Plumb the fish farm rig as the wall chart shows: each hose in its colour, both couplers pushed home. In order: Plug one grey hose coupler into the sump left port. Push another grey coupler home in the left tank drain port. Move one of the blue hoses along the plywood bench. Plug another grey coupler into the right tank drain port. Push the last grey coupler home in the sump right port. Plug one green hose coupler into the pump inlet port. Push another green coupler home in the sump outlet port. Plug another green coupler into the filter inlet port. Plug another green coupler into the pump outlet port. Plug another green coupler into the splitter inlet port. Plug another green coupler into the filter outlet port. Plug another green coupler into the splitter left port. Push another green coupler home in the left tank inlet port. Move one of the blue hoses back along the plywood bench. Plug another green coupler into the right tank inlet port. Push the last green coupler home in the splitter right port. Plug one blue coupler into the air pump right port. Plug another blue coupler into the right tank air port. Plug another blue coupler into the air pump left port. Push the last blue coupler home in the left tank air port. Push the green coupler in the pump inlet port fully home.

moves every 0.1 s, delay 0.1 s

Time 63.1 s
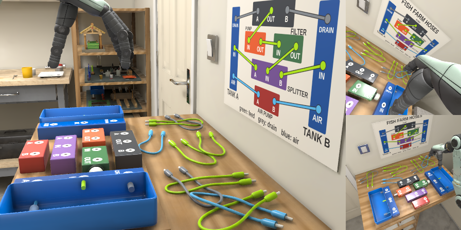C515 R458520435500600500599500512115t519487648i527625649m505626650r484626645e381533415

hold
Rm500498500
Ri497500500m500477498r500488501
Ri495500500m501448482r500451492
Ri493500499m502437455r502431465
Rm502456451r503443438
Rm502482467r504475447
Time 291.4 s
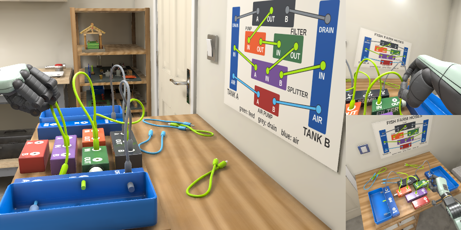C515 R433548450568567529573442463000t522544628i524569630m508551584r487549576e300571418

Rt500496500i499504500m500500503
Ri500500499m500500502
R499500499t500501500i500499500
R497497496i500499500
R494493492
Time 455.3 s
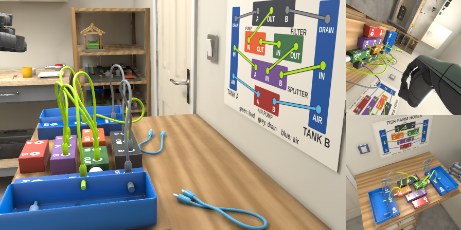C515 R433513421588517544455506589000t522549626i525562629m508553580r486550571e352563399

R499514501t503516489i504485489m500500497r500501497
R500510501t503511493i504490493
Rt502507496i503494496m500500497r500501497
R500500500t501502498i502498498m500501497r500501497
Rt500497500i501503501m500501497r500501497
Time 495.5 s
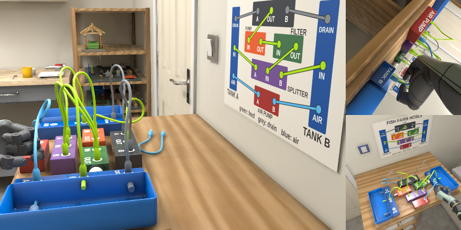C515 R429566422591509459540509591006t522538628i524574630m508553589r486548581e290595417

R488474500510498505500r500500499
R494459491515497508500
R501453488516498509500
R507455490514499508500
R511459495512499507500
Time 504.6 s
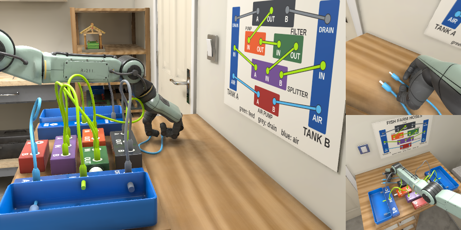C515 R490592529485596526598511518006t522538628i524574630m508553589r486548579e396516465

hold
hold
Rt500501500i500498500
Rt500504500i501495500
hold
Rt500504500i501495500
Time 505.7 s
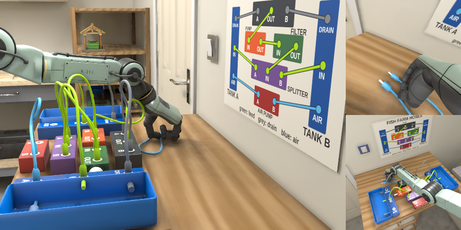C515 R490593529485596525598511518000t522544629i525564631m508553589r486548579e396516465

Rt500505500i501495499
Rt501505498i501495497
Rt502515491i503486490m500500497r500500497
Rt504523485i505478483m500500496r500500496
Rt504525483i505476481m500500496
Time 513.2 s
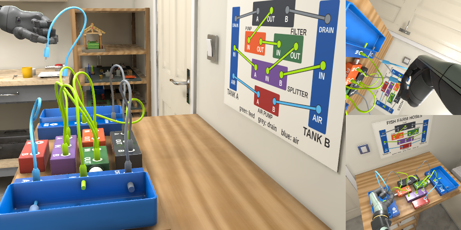C515 R410516522574527439562506578000t522547629i525564632m508554576r486552567e332553474

hold
hold
hold
R501500498501497500500
R503501496501494501500
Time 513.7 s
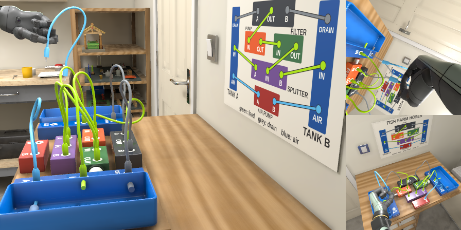C515 R410516522575528439562506579000t522547629i525564632m508554576r486552567e332554473

R505502493501491501500
R505502491501489501500
R506502489502487501500
R507503489502486501500
R507504488502485501500
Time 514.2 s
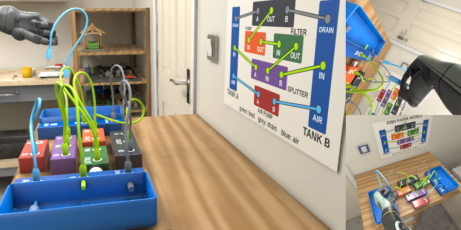C515 R413517519584530454547505588000t522547629i525564632m508554576r486552567e333558465

R507503488502485500500
R508503488503485500500
R507503487503485501500
R507503487502485500500
R507503488502485500500
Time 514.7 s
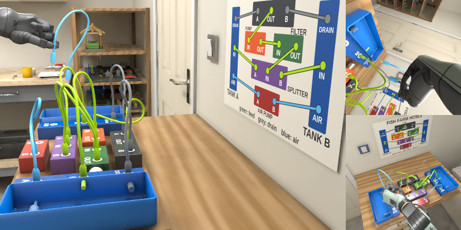C515 R418519513593533485516501599000t522547629i525564632m508554576r486552567e334564447

R506504487502485501500
R505504487502485500500
R504504487503485500500
R503504486503485500500
R501502484503485500500
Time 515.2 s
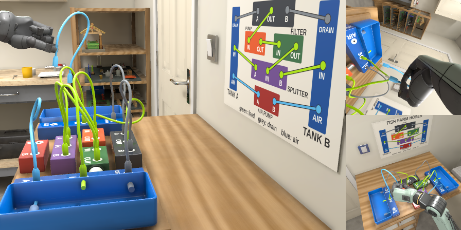C515 R421521507593533514487497599000t522547629i525564632m508554576r486552567e333567435

R500502482503485500500
R498502480503486500500
R495501478503486499500
R493501475503486499500
R491502472503485499500
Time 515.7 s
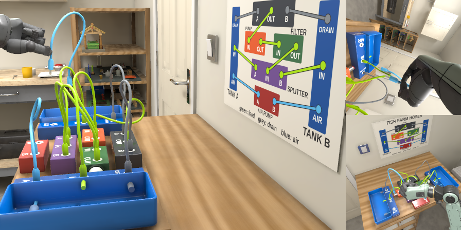C515 R419522497586530541459491591000t522547629i525564632m508554576r486552567e331568427

R491502471503485498500
R492503471503486498500
R494504475503486498500
R496505480503486498500
R498516488502489499500
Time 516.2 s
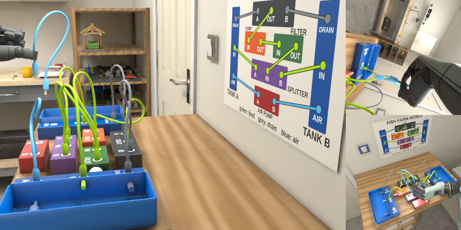C515 R414522484574523563438488577000t522547629i525564632m508554576r486552567e331568423

R500530496501494500500
R500541501500498500500
R500546501
R500543500
R500538500
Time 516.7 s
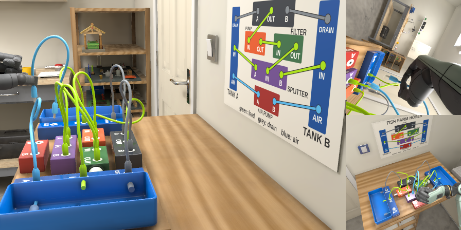C515 R413542481567520572429487570000t522547629i525564632m508554576r486552567e321569422

R500533500
R500528500
R500523500
R499519500
R500511500
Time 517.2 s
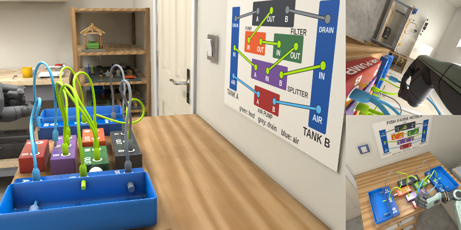C515 R413558481567520572429487570000t522547629i525564632m508554576r486552567e315569422

R500504500
hold
hold
hold
hold
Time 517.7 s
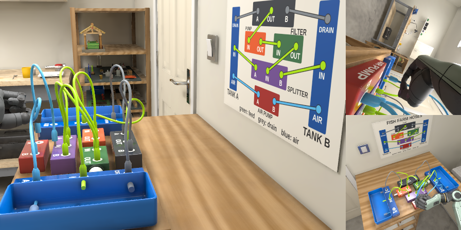C515 R413560481567520571429487570000t522547629i525564632m508554576r486552567e315569422

hold
hold
hold
hold
hold
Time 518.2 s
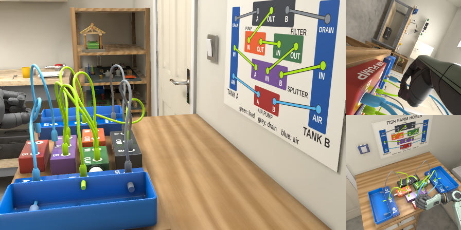C515 R413560481567520571429487570000t522547629i525564632m508554576r486552567e315569422

hold
hold
hold
hold
hold
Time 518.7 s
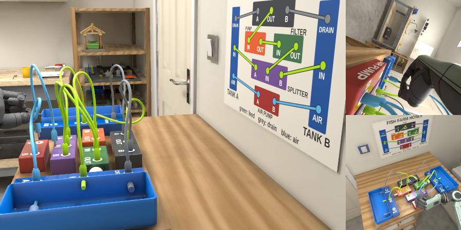C515 R413560481567520571429487570000t522547629i525564632m508554576r486552567e315569422

R500500500498499500500
R500501500497499499500
R501502500496499499500
R500502500495499499500
R500502500495499499500
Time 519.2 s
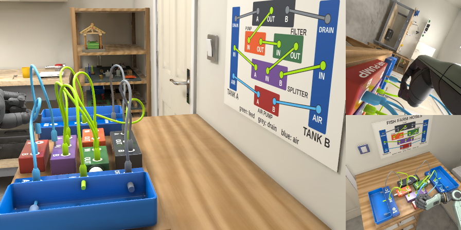C515 R413561481566523571428492569000t522547629i525564632m508554576r486552567e316569422

R500502500496499499500
hold
hold
hold
hold
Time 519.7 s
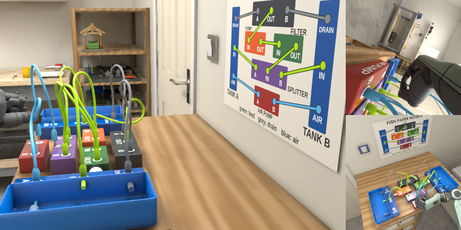C515 R413561481566526571428496569000t522547629i525564632m508554576r486552567e317569422

hold
R499504500499499500500
R499507500
R499509500
R500511500
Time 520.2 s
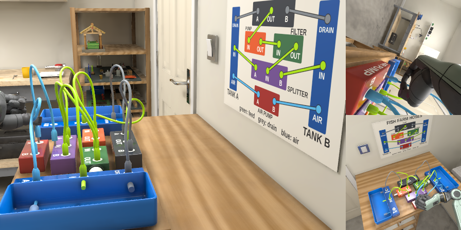C515 R413564481565526571427496568000t522547629i525564632m508554576r486552567e316569422

R500512500
R500514500
R500515500
R501516501
R501511501
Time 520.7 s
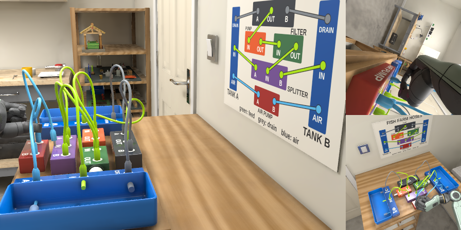C515 R412568481565525571427497568000t522547629i525564632m508554576r486552567e315569422

R500509500
R501503500
R501497501
R501498501
R500500500
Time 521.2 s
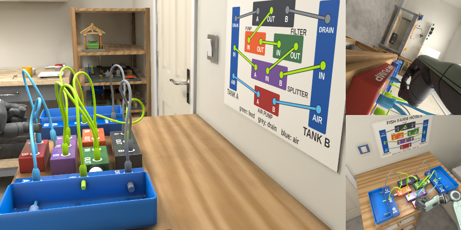C515 R413567481565526571427497568000t522547629i525564632m508554576r486552567e316569422

hold
hold
hold
R500500500
R500500500
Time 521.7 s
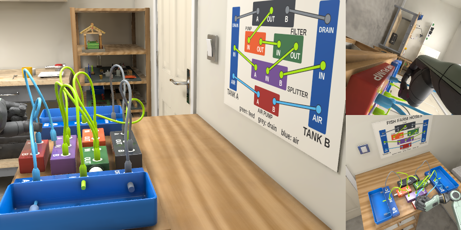C515 R412567481565526571427497568000t522547629i525564632m508554576r486552567e316569422

hold
hold
R500500500
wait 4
Rt503521486i505479483m500500501r500499501
R500501499t501509493i502492491m500498504r500498506
R500502499t500496499i499506497m500498511r500497509
Rt500492500i499510498m500499507r500500508
Rt500490502i499510500m500500504r500499507
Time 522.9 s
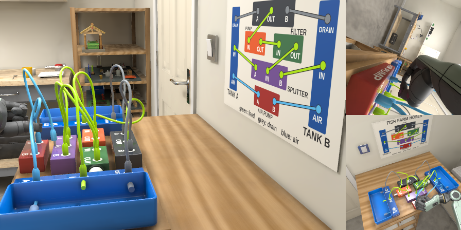C515 R413567481565527571427496568000t522546627i525567629m508552584r487549575e316569422

Rt500494501i499505501m500500503
Rt500498500
Rm500500503
Rm500501502
hold
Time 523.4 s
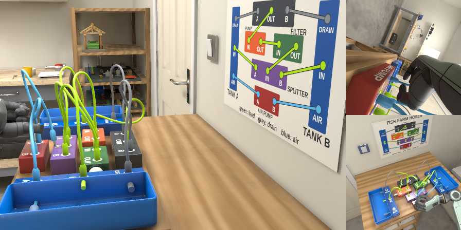C515 R412567481565526571427496568006t522538628i524575630m508552589r487548580e316569422

R498499498
R496499496
R494498494
R491496491
R491492489499499499500
R492487489498498498500
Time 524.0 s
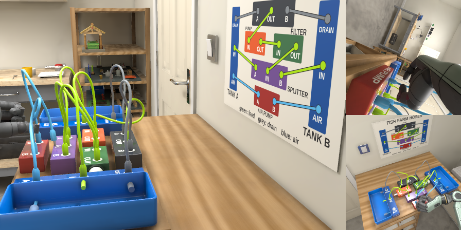C515 R409566477565527571427497568006t522538628i524575630m508552589r487548580e313569423

R496484492497496497500
R500483496496493495500
R506485496496492494500
R513488494495492494500
R519492492495491494500
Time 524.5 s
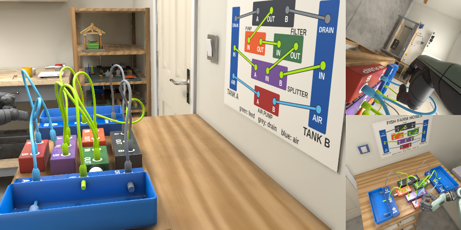C515 R408558474560526576421506561006t522538628i524575630m508552589r487548580e320569422

R524496491495491494500
R523502494496493495500
R517509498
R510514502499499499500
R507516504
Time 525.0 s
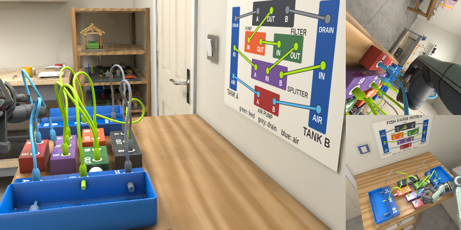C515 R419558471552526581415518549006t522538628i524575630m508552589r487548580e337567420

R505512503
Rt500501500
hold
hold
R499501501499500500500
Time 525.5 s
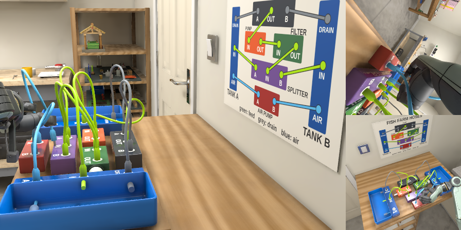C515 R421563472552527581415519548006t522539628i524575630m508552589r487548580e338567420

R500503503497500499500
R502504505496501498500t501500501
R503504507496501498500
R504504509497500499500
R505502510
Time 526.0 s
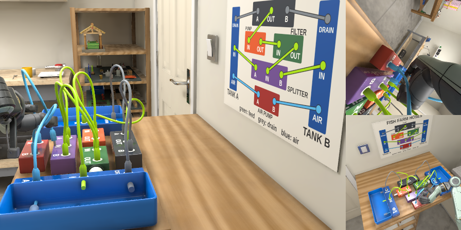C515 R422564473553530579415524548006t522538629i524575630m508552589r487548580e338567421

R505502510
R503502506
Rt500501499
hold
hold
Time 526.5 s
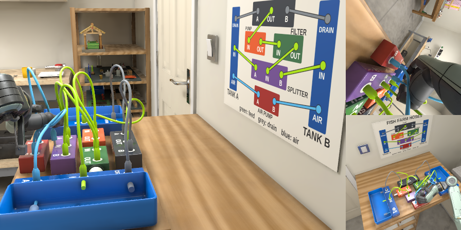C515 R424565477553531579415525547006t522539629i524575630m508552589r487548580e339566422

hold
Ri500499500
hold
hold
hold
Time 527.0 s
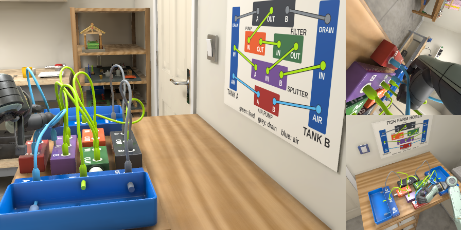C515 R423565477553531579415524547005t522539628i524574630m508552589r487548580e339566422

hold
R501500501
R502500503
R503501506
R503501505
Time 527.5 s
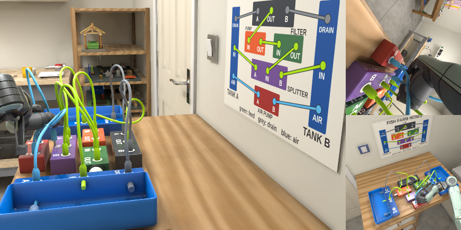C515 R424565478553531579415524547005t522539628i524574630m508552589r487548580e340566422

Ri500501500
Rt499500500
hold
Rt500500501
hold
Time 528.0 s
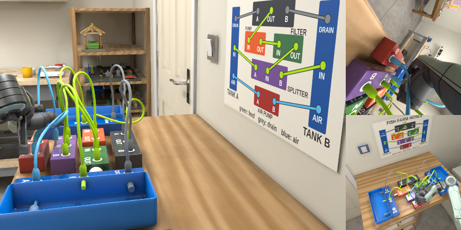C515 R424565478553531579415524547005t522539628i524574630m508553589r487548580e340566422

hold
R502501504
R503501506i500500501
R504501507
R504502507t500500499i500499500
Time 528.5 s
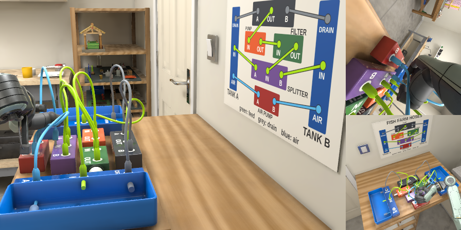C515 R425565479553531579415524547006t522539629i524575631m508553589r487548580e341566422

hold
hold
hold
hold
hold
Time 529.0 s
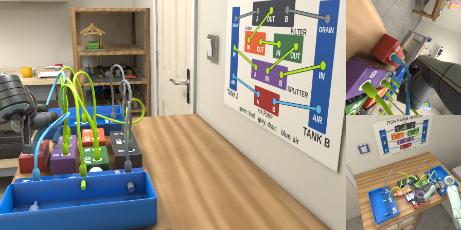C515 R425566480552531579415524547006t522538628i524574631m508553589r487548580e341566422

hold
Rt501500500
hold
Rt500503500i500496500
Rt500505500i500495500
Ri501495500
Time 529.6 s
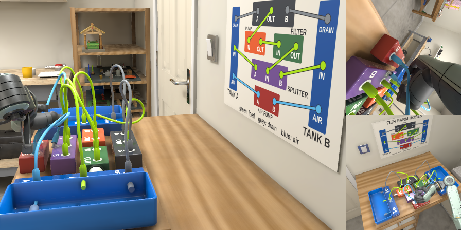C515 R425566480552531579415524547004t522539629i524572631m508553589r487548580e341566422

Rt500504500i500495500
Ri500495500
Rt501504500i501495500
Rt501504500i501495500
Rt501505500i501495499
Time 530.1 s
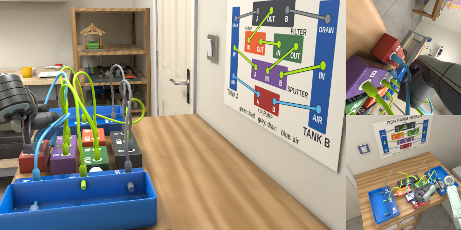C515 R425566481553531579415524547000t522544629i525565631m508553589r487548580e341566422

Rt500505500i500495499
Rt500505499i500496499
Rt501506496i501494496r500500499
Rt503516490i503486490m500500497r500500497
Rt504524483i505478483m500500496r500500496
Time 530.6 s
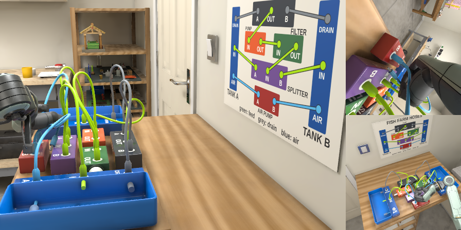C515 R426566481553531579415524547000t522546630i525562631m508553589r487548580e341566422

Rt505526482i506477482m500500496r500500496
Rm500500496r500500497
Rt505524484i505479483m500500496r500500497
Rm500500496r500500497
Rm500500496r500501497
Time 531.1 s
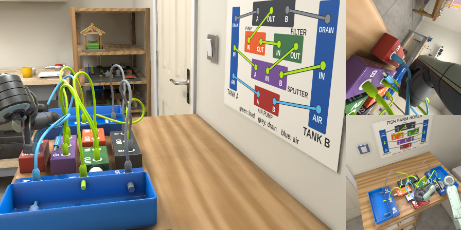C515 R426566481553531579415524547000t522549628i526559630m508553583r487548574e341566422

Rm500500496r500501497
Rm500500497r500501497
Rm500501497r500501497
Rr500501498
Rr500502499
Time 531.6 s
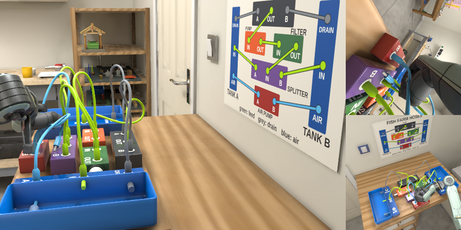C515 R426566481553531579415524547000t522549628i526560630m508554576r487550568e341566422

Rm500500499
R499499497t504521487i504482486m500500501r500500501
R495497490t502508494i501495494m500498504r500498505
R492496486t501494500i499510500m500499511r500499506
R491495484t501490501i498514501m500499507r500497509
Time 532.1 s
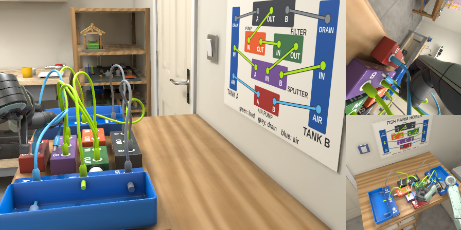C515 R424565478553531579415524547000t521548628i526561629m508553579r487550571e340566422

R490489485t501489502m500500504r500498508
R489482488t500491501m499500503r500499505
R486481492500502500500t500496500
R481486496500506500500t500501500m500500503
R477492500500509500500m500500502
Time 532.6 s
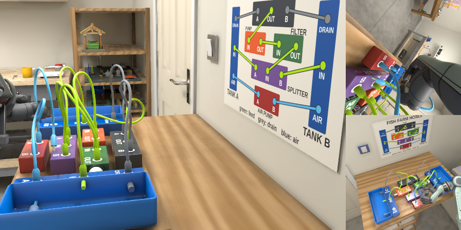C515 R416557471557531576418524551008t522536629i524574631m508552588r487548580e334567421

R474497502500510499500
R477499503501510499500
R482500502501508500500
R489500501500505500500
hold
